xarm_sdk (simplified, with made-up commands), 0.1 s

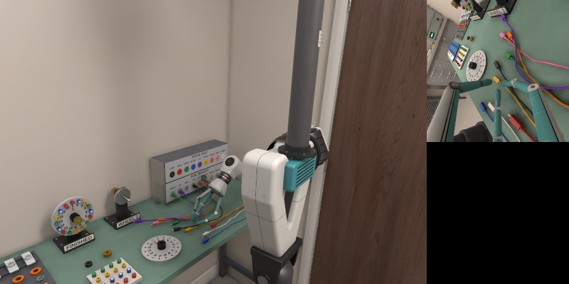R 449 -158 40, 11 73 -67, -10 -66 -74, 20, tips 0 -22 199, 11 6 200, -11 6 200. Base. Camera -272 614 716, 61 -74 -29, -77 -64 2
arm.set_servo_cartesian([448.5, -158.2, 39.9, -132.0, 0.1, -8.6])
arm.set_gripper_position(95)
arm.move_thumb(0.0, -22.4, 199.5)
arm.move_index(11.4, 6.3, 199.8)
arm.move_middle(-11.4, 6.4, 199.8)
base.move(0.0, 0.0, 0.0)

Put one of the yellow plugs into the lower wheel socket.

arm.set_servo_cartesian([450.1, -146.7, 29.3, -132.0, 0.1, -7.6])
arm.set_gripper_position(94)
arm.move_thumb(0.0, -22.3, 198.9)
arm.move_index(11.8, 5.9, 199.8)
arm.move_middle(-11.9, 6.3, 199.8)
base.move(-0.2, 0.0, 0.0)
